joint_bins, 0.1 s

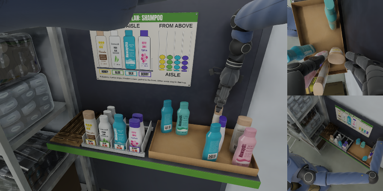R joints 95 58 -110 78 -71 12 124, 815 -580 209, 2 12 -99, 98 -22 -1, 56, tips 0 -40 176, 15 38 178, -15 39 178. Torso joints 914. Base. Camera 59 -416 605, 87 23 -45, 24 -97 -2

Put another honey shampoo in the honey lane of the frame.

126 128 128 128 130 127 128 94 128 128 128 128 128 128 128 128 128 128 128 128 128
